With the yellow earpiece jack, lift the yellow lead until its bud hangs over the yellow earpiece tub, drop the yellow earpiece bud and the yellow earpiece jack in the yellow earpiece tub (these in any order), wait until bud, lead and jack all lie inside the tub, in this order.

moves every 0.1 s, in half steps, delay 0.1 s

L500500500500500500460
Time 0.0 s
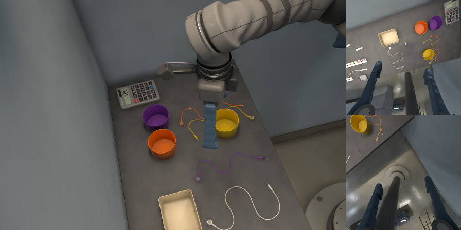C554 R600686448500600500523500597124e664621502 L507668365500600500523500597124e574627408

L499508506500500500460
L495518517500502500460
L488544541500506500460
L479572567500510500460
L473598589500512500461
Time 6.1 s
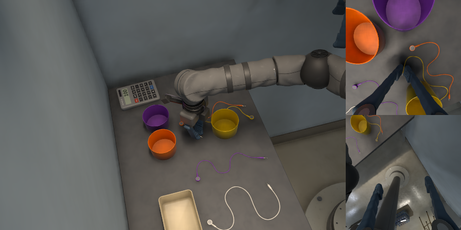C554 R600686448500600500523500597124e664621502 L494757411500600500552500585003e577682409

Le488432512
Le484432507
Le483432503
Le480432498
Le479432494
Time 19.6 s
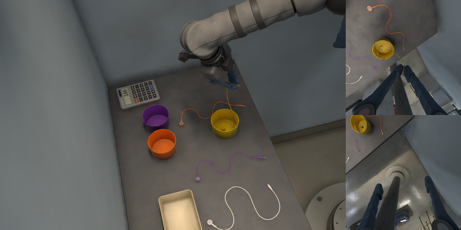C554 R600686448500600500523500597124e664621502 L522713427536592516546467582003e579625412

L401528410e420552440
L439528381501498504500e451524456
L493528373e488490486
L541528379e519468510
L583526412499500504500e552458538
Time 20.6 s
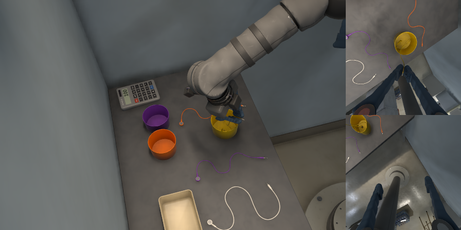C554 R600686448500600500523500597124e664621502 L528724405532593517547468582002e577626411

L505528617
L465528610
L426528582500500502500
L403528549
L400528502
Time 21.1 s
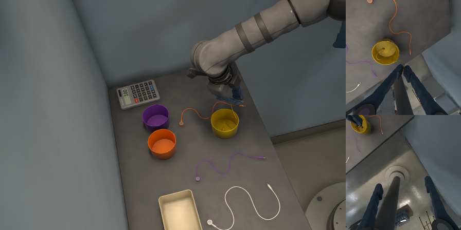C554 R600686448500600500523500597124e664621502 L526729425532594515547471583003e583633417

L412528459
L444528431
L476526418501500504500
L511526429
L536526448499500504500
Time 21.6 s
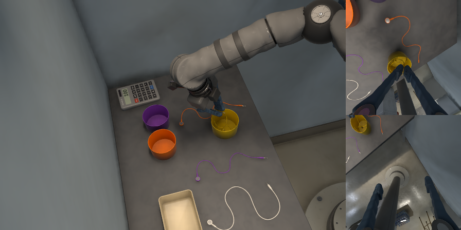C554 R600686448500600500523500597124e664621502 L513735417531594515548471583003e570642409

L546526472497500504500
L547528490
L535540510497500504500
L522556522497500504500
L505568527497500504500e508544512
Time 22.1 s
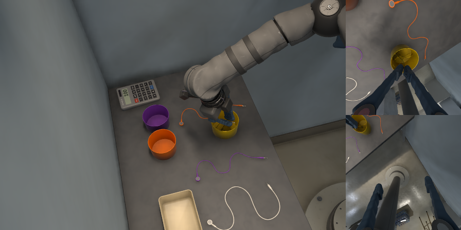C554 R600686448500600500523500597124e664621502 L521741412529595515548472583003e576641413

L494570521497500504500
L492552513
hold
L498512502500500502500
hold
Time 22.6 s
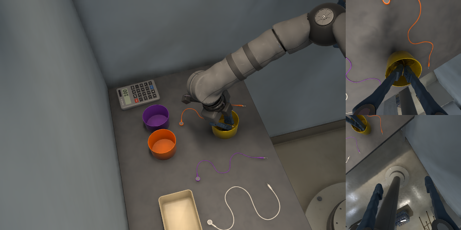C554 R600686448500600500523500597124e664621502 L521751416527595513549474583003e576649414

hold
hold
L500500500500500500510
hold
hold
hold
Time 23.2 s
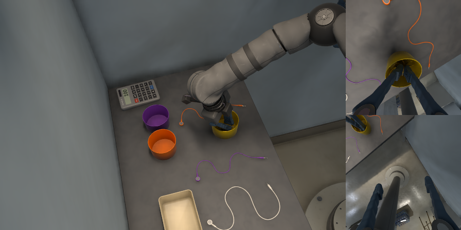C554 R600686448500600500523500597124e664621502 L520752416527595513549475583003e576649414

L500500500
hold
L500496500
L500484500
L500458500
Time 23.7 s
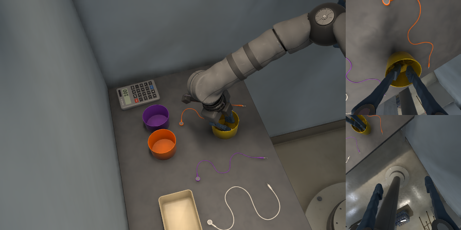C554 R600686448500600500523500597124e664621502 L520751416527595513549475583016e576649414

L500424500
L501400492e516430503
L502384480e515418497
L503380464e512412490
L503378452e511412486
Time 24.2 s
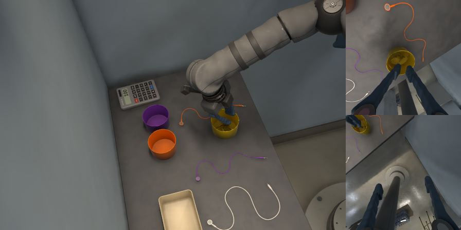C554 R600686448500600500523500597124e664621502 L520738415526596514549475583016e578640415

L505392452e509422483
L503416464e507440485
L504446480
hold
hold
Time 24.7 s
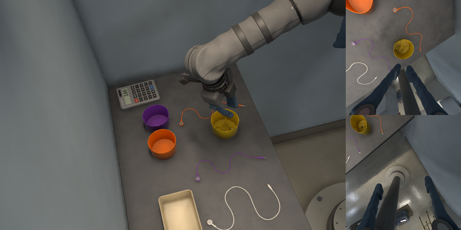C554 R600686448500600500523500597124e664621502 L521718407526596514549475583016e580626413

hold
hold
hold
hold
hold
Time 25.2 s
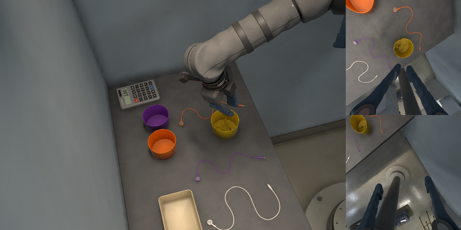C554 R600686448500600500523500597124e664621502 L521717407527595513549475583016e580625412

hold
hold
hold
hold
hold
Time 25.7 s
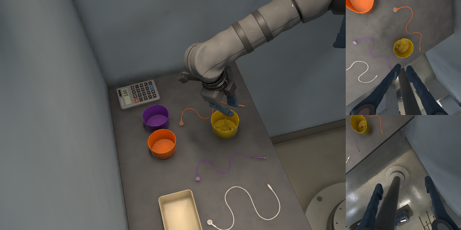C554 R600686448500600500523500597124e664621502 L521717407527595513549475583016e580625412

hold
hold
hold
hold
hold
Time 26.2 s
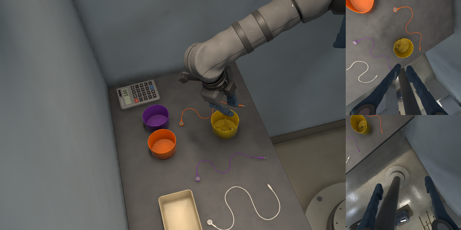C554 R600686448500600500523500597124e664621502 L521717407527595513549475583016e580625412

done
